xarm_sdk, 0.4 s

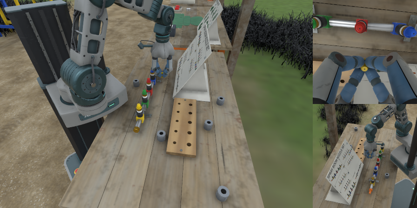R 188 373 140, 0 0 -100, -5 100 0, 9, tips 0 -14 157, 14 0 157, 0 14 158, -14 0 157. Base. Camera 776 -108 588, -61 46 -65, 61 79 -2
arm.set_servo_cartesian([188.4, 373.3, 140.3, -179.8, 0.2, -177.2])
arm.set_gripper_position(49)
arm.move_thumb(0.0, -14.5, 157.1)
arm.move_index(13.9, 0.0, 157.3)
arm.move_middle(0.0, 13.8, 157.5)
arm.move_ring(-14.4, 0.0, 157.3)
base.move(0.0, 0.0, 0.0)

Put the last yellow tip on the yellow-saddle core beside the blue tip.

arm.set_servo_cartesian([103.5, 427.6, 158.8, -179.8, -0.1, -177.1])
arm.set_gripper_position(0)
arm.move_thumb(0.0, -7.2, 153.7)
arm.move_index(1.6, 0.0, 150.9)
arm.move_middle(0.0, 1.5, 151.1)
arm.move_ring(-2.1, 0.0, 150.8)
base.move(0.1, 0.0, 0.0)
